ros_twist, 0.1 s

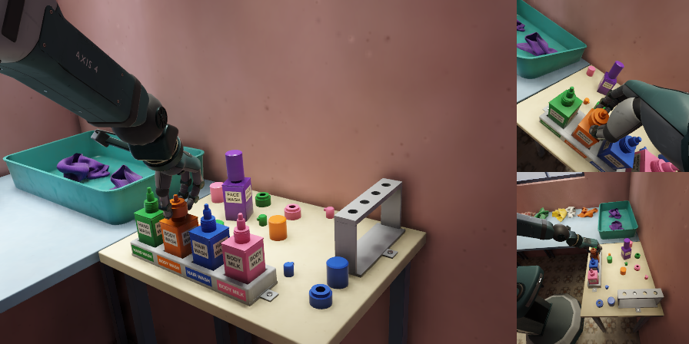R 509 230 918, -2 24 -97, 99 11 1, 30, tips 14 24 124, 24 68 126, 6 69 125. Base. Camera 8 -395 1269, 71 61 -35, 63 -78 -7

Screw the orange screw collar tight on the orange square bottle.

twist: {linear: {x: -0.007, y: -0.010, z: -0.001}, angular: {x: 1.32, y: -0.07, z: -1.16}}
gripper: {position: 0.014}
thumb: {thumb_x: 0.000, thumb_y: 0.000, thumb_z: 0.000}
index: {index_x: 0.000, index_y: 0.000, index_z: 0.000}
middle: {middle_x: 0.000, middle_y: 0.000, middle_z: 0.000}
cmd_vel: {linear: {x: 0.000, y: 0.000}, angular: {z: 0.00}}
